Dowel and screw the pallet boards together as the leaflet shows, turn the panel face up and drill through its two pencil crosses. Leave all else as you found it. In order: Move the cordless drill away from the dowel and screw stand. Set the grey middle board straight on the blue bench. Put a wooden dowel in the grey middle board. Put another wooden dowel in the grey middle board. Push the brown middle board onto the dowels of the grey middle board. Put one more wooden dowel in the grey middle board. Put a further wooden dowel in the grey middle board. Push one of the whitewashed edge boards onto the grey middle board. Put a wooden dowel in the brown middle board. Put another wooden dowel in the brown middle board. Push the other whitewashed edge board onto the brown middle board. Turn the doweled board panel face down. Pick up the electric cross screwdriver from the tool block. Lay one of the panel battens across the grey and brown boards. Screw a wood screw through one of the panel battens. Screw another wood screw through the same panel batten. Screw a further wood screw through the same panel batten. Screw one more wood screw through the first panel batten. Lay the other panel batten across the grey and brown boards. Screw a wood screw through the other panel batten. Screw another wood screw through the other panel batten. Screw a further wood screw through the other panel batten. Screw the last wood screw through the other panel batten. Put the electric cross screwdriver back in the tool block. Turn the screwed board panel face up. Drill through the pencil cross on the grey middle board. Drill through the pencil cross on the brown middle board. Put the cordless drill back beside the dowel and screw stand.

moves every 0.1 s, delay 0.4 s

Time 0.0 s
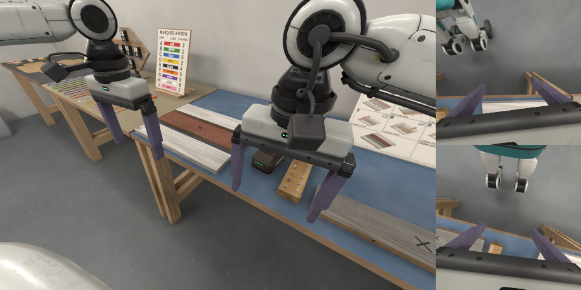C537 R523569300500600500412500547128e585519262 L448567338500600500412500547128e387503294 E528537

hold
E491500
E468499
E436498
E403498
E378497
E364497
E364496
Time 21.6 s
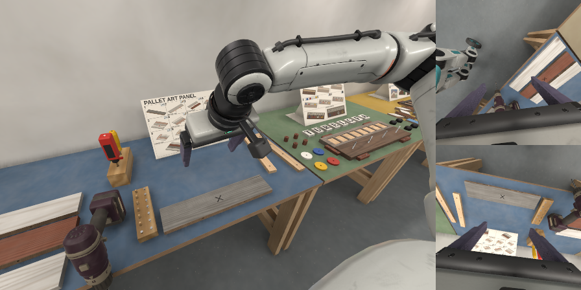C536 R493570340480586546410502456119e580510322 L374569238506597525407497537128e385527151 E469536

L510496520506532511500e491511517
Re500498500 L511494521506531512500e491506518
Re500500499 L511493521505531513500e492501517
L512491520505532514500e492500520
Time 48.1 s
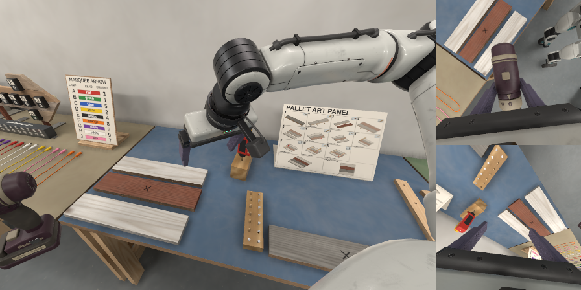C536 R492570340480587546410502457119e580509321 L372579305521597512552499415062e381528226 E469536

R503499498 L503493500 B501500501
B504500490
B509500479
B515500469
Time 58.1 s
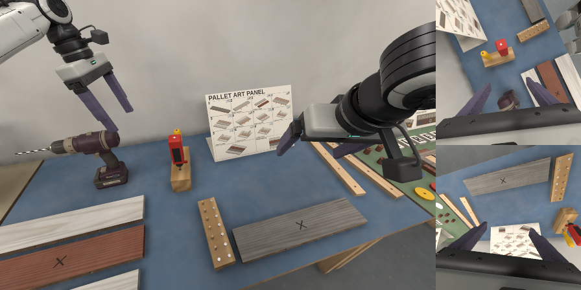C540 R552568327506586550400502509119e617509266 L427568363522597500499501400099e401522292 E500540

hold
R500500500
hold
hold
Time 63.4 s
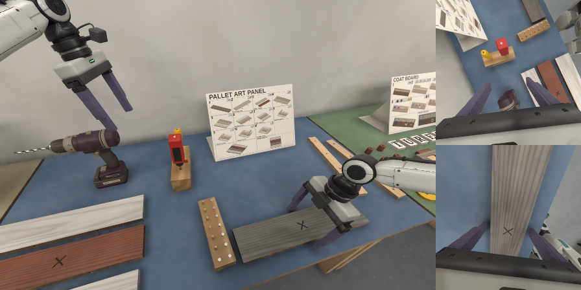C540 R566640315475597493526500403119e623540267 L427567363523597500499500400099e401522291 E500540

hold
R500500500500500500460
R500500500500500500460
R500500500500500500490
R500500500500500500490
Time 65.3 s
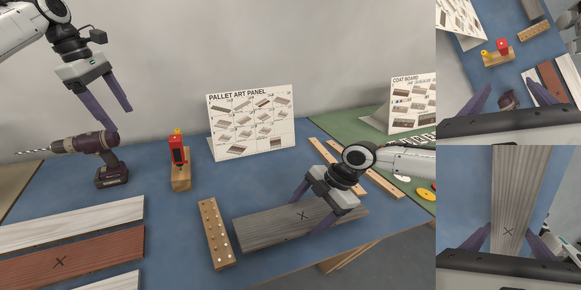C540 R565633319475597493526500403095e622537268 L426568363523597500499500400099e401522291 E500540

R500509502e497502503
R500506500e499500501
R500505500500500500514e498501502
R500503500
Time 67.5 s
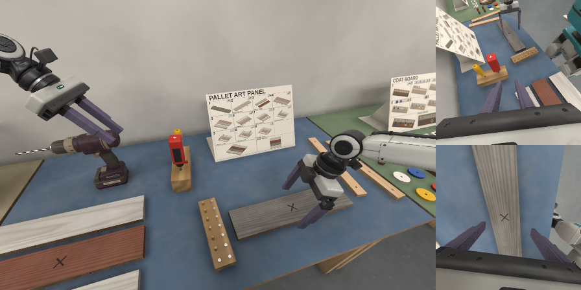C540 R559628327478597499498499400128e618534274 L426574347564577497496499400026e380538276 E500540

R488493489498518498500 L496506472500500489500
R487493488498518498500
R486494488498518498500
R484493487498518498500
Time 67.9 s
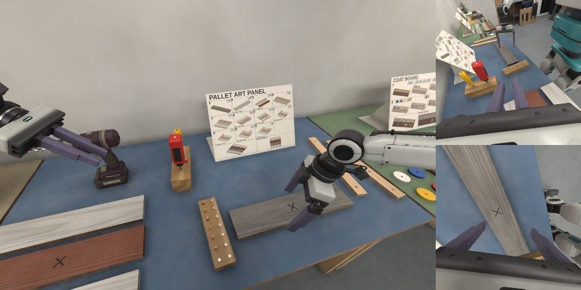C540 R554624322481598503470497405128e618531273 L424578328583556496496499400022e367544256 E500540

R482491485498518498500
R481491484497518499500e489491510
R480490483497518499500e487490511
R478489482497518498500e484489513
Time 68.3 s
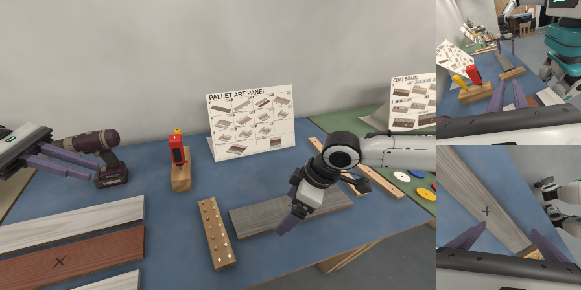C540 R548621317486599505445496417128e616528275 L423579321588548497496500400022e364545248 E500540

R475487481497518498500
R474485480498518499500
R473485479498518499500
R472484479497519498500
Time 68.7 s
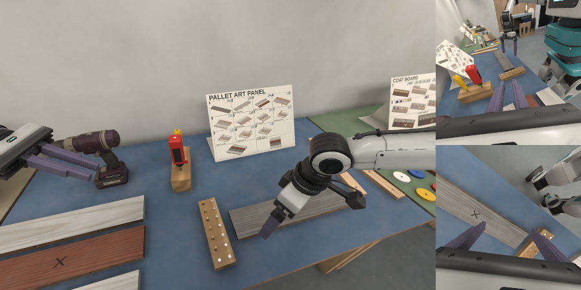C540 R541618311489599506426496433128e612525279 L423580321588548497496500400022e365545249 E500540

R470482479497519498500
R470482478498518499500e468483512
R470482477498518499500e467481510
R470480477497518499500
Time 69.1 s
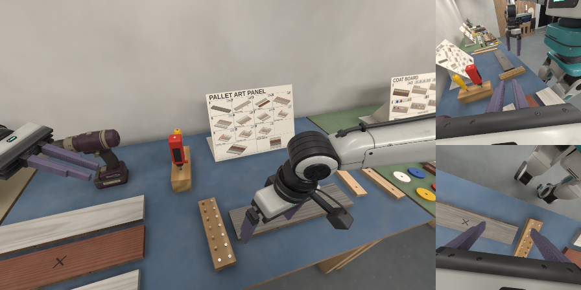C540 R528611302494600505409496459128e602520286 L423579321588548496496500400022e365545249 E500540

R469480477497518499500
R471482479498517499500
R483489487499510499500
hold
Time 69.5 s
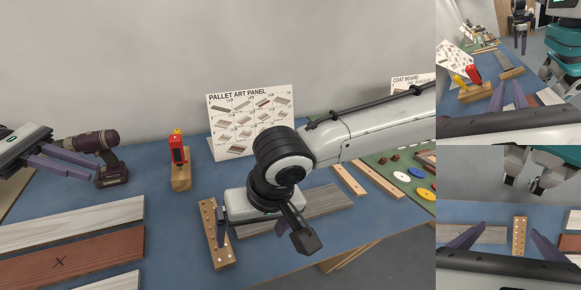C540 R517604293497600503401498483128e588512291 L423579321588548496496500400022e365545249 E500540

R500500500
L500500500
hold
B499500496
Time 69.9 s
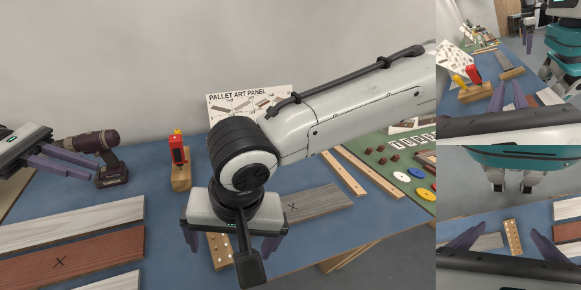C540 R504596283501600501400501509128e575506294 L423579321588548496496500400022e365545249 E500540

B497500489
R500500500 B494500481
B492500473
L501500500 B489500466
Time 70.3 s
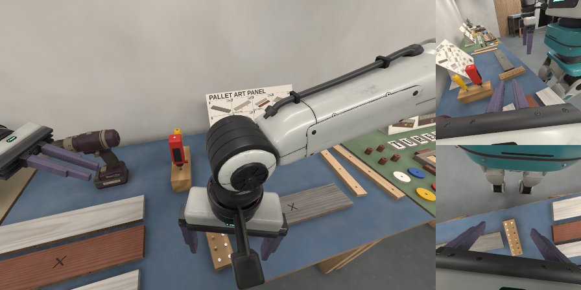C540 R504596283500600500400500509128e575506294 L423579321588548496496500400022e365545249 E500540

R501500500 B487501459
B485501452
B484501446
B482501441
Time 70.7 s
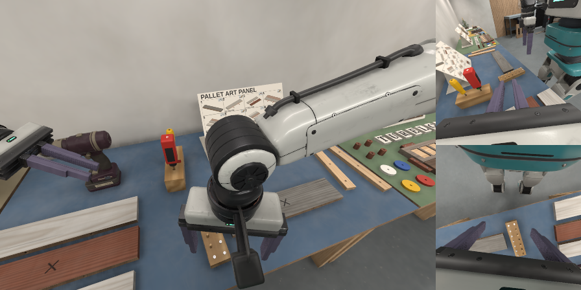C540 R504596283500600500400500509128e576506292 L423580321588548496496500400022e365545250 E500540

L501499500 B480501435
R500500500500501500500 L501499500 B479501431
B478501427
R500500500 B477502424
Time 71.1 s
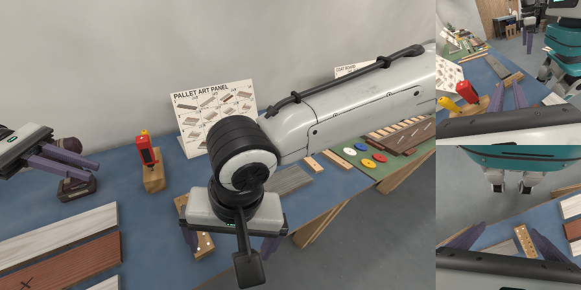C540 R504596283500600500400500509128e575506294 L423580321588548496496500400022e365545249 E500540

B476502422
B476502420
L500500500 B475502419
B475502419
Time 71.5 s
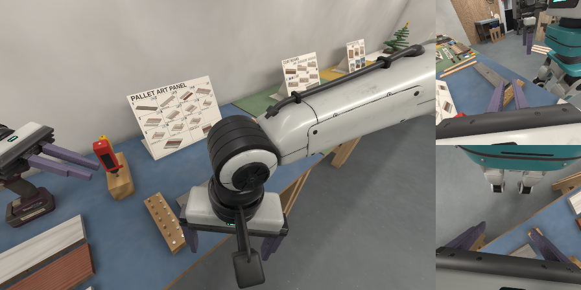C540 R504596283500600500401500510128e575506294 L423579322588548496496500400022e365545249 E500540

B476502420
B476502421
B477501423
B478501426
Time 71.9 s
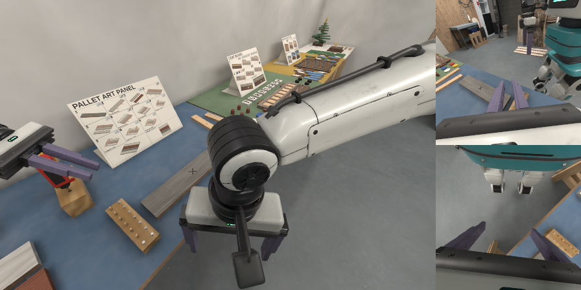C540 R504596283500600500401500510128e575506293 L423579322588548496496500400022e365545249 E500540

B479502430
B480502434
B481501439
B483500445
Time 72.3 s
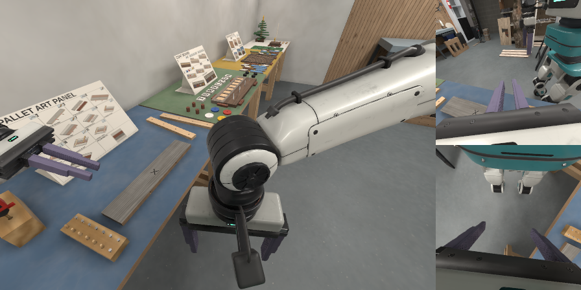C540 R504596283500600500401500510128e575506294 L423579322588548496496500400022e365545249 E500540

L500500500 B485500451
B487501457
B489501464
L499500500 B492500472
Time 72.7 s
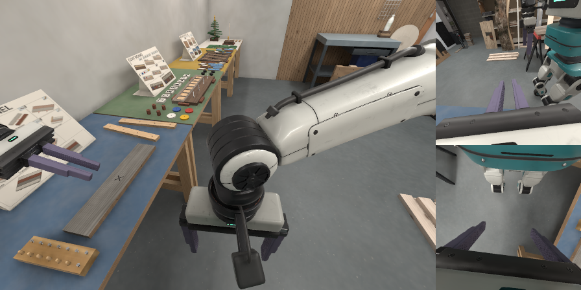C540 R504596283500600500401500510128e575506294 L423579322588548496496500400022e365545249 E500540

L499500500 B494500479
B496500487
R499500500500499500500 L498501499 B498500495
B503500500
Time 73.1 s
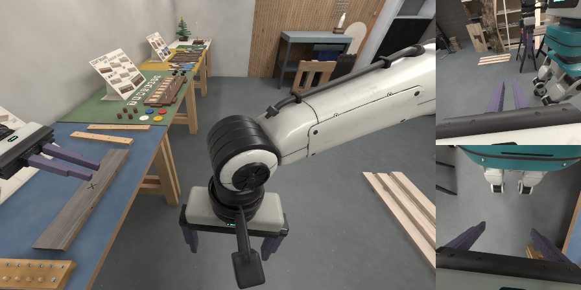C540 R504596283500600500401500510128e575506294 L423579322588548496496500400022e365545249 E500540

L500500500 B511500503
B520500505
B528500506
B536500508
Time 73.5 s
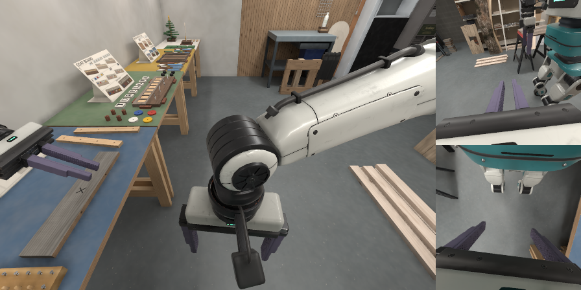C540 R504596283500600500400500510128e575506294 L423579321588548496496500400022e365545249 E500540

B543500510
B549501512
B554501513
B559501514
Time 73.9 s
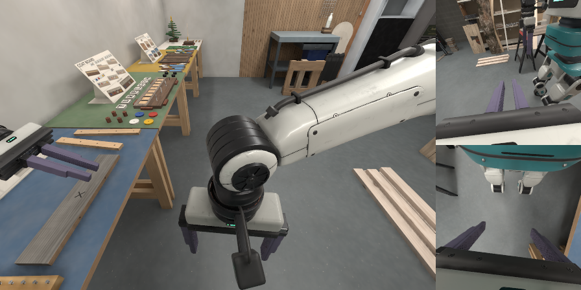C540 R504596283500600500400500509128e575507294 L423579321588548497496500400022e365545249 E500540

B563501515
B566501516
B568501516
B569501516
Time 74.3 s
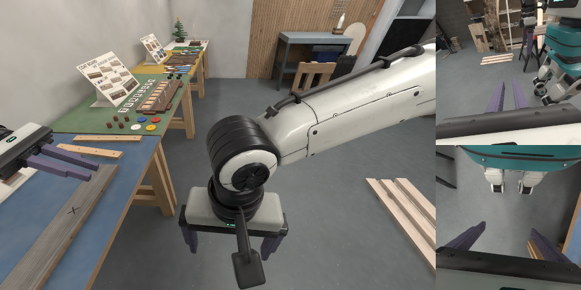C540 R504596283500600500400500509128e574506297 L423579321588548497496500400022e364545251 E500540

B568501516
B567501516
B565501516
B561501515
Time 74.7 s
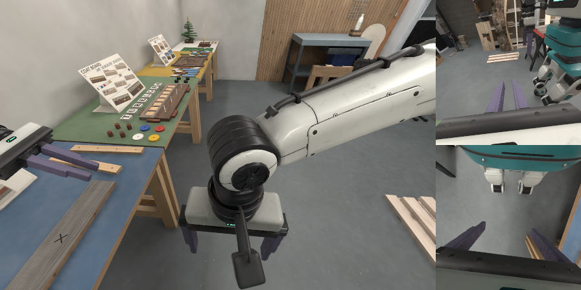C540 R504596283500600500400500509128e575506294 L423579321588548497496500400022e365545249 E500540

B557501514
B552500512
B546500511
B539500509
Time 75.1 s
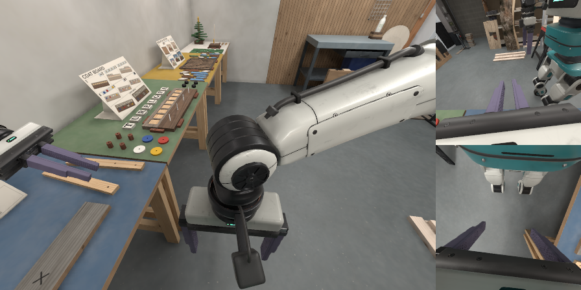C540 R504596283500600500400500509128e575507294 L423579321588548496496500400022e365545248 E500540

B531500508
B523500506
B516500504
B508500502
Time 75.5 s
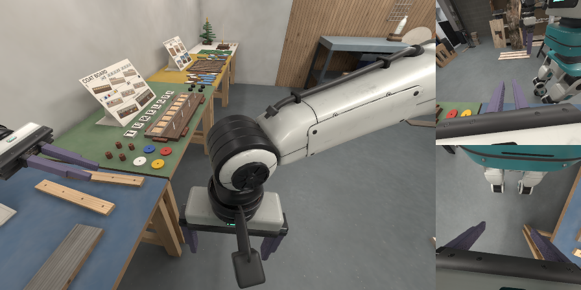C540 R504596283500600500400500509128e575506293 L423580321588548496496500400022e365545248 E500540

B502500502
B501500507
B502500515
B504500522
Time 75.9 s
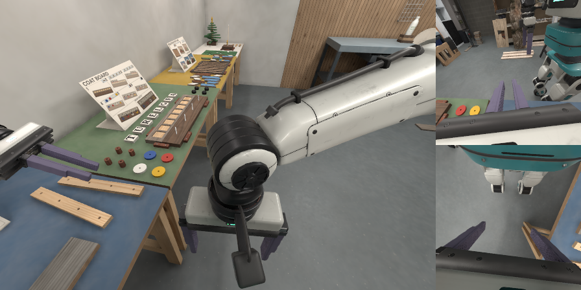C540 R504596283500600500400500509128e575507293 L423580321588548496496500400022e365545248 E500540

R499500500 B506501529
R499500500 L499500500 B508501535
B509500541
B509500547
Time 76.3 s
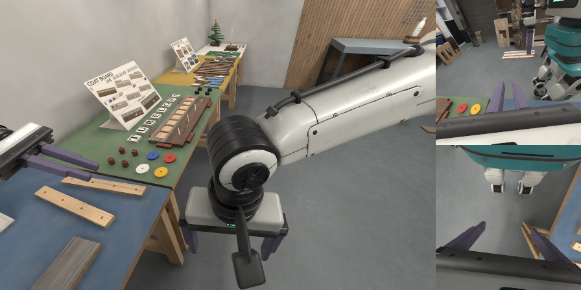C540 R504596283500600500400500509128e575507294 L423579321588548496496500400022e364545249 E500540

L500500499 B510500553
B511501559
B512501563
B513501567
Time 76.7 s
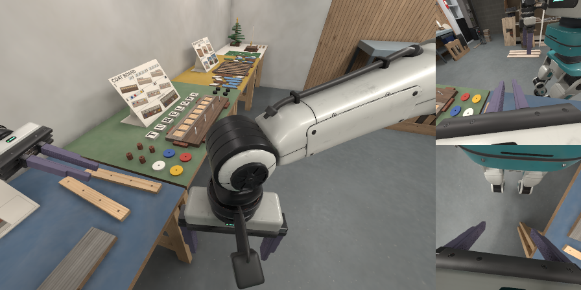C540 R504596283500600500400500509128e575507294 L422580321588548497496500400022e365545249 E500540

B513501571
L500500500500499500500 B514501575
R499500500 L499500499 B515501577
B515501579
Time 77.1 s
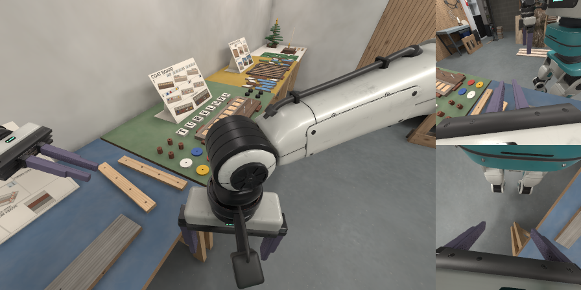C540 R504596283500600500400500509128e575507294 L422580321588548497496500400022e365545248 E500540

B515501581
B515501582
B515501582
B516501582
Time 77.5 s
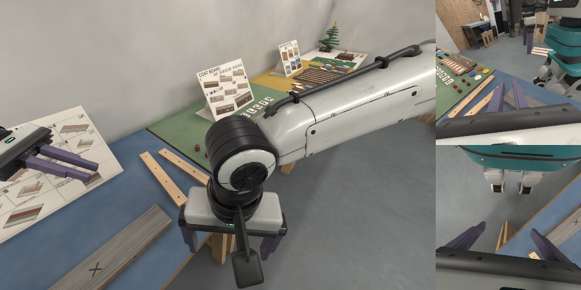C540 R503596283500600500400500509128e575507294 L422580321588548497497500400022e364545248 E500540

B516501581
B515501580
B514501578
B514501575
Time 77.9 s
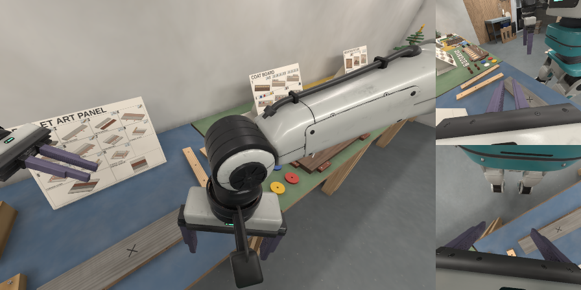C540 R503596283500600500400500509128e575507294 L422580321588548497497500400022e364545247 E500540

B514501571
B513501568
B512501564
B511501560
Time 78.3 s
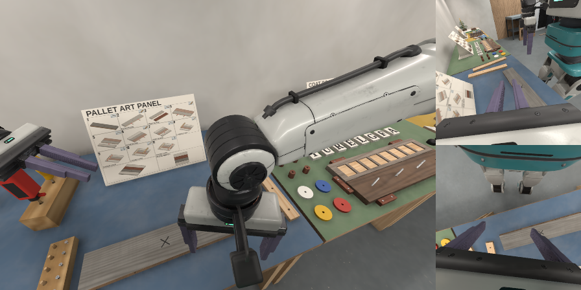C540 R503596283500600500400500509128e575507294 L422580321588548497497500400022e364545247 E500540

B510500554
L501500501 B509500549
B509500543
B507500537
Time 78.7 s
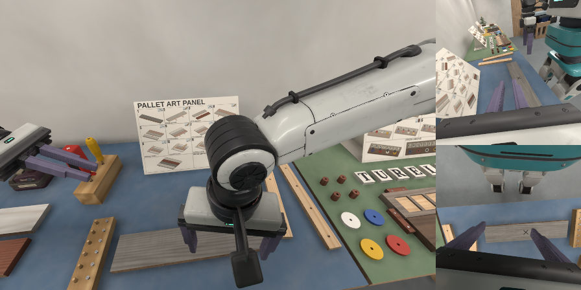C540 R503596283500600500400500509128e573507296 L422580321588548497497500400022e363545245 E500540

B506500530
R501500499 L501499500500501500500 B504500523
B503500516
B502500510
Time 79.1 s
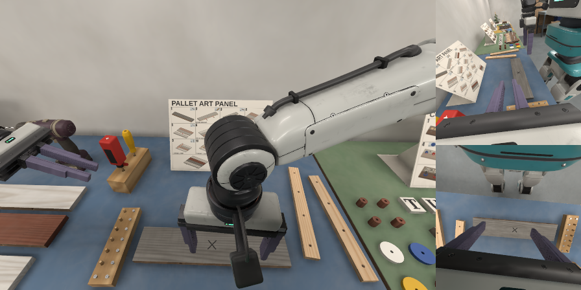C540 R503596284500600500400500509128e575507294 L422579321588548497497500400022e364545248 E500540

hold
hold
hold
R500502500 L500502500
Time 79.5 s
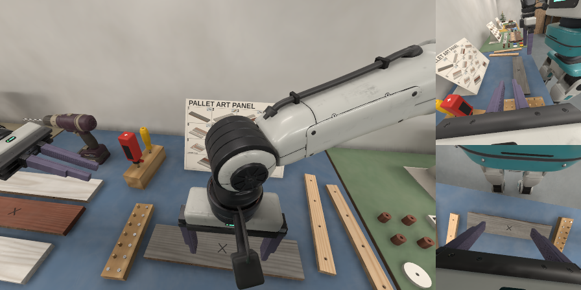C540 R504596283500600500400500509128e575507294 L422579321588548497496500400022e365545248 E500540

R500508500e500508500 L500508500e500508500
R500516500e500516500 L500516500e500517500
R500522500e500521500 L500521500e500521500
R500525500e499523501 L500525500e500522500
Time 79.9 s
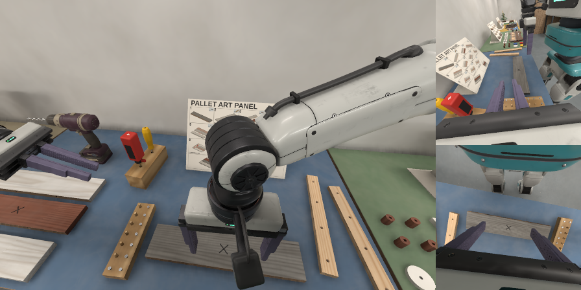C540 R504596283500600500400500509128e575507294 L422579321588548497496500400022e364545248 E500540

R500525500e499523501 L500525500e500521500
R500521500e500521500 L500522500e500520500
R500520500e500521500 L500520500e500521500
R500520500e500520500 L500520500e500521500
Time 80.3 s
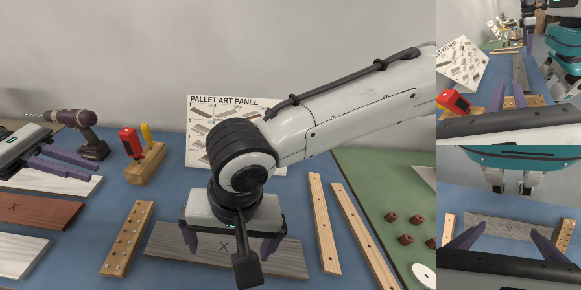C540 R504596283500600500400500509128e575508294 L423580321588548497496500400022e365546248 E500540

R500521500e500520500 L500520500e500520500
R500520500e500520500 L500520500e500520500
R500519500e500520500 L500519500e500520500
R500519500e500520500 L499519500e500519499
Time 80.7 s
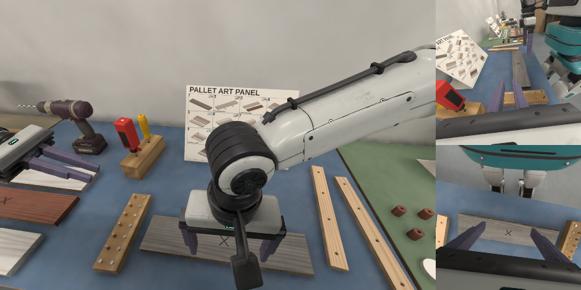C540 R504597283500600500400500509128e574507294 L422581321588548497496500400022e365545248 E500540

R500516500e501518499 L499517500e500519499
R500510500e501513498 L500510500e500515499
hold
hold
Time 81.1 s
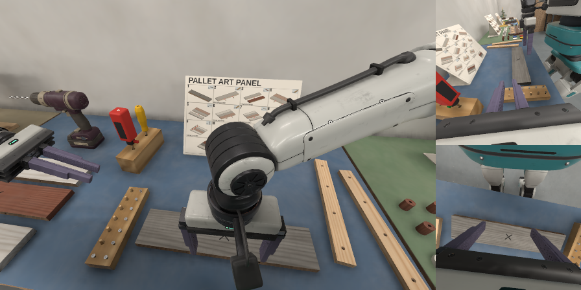C540 R504598283500600500400500509128e574507294 L422581321588548497496500400022e365545248 E500540

hold
R500501500
hold
R502503499 L501503502500500497500
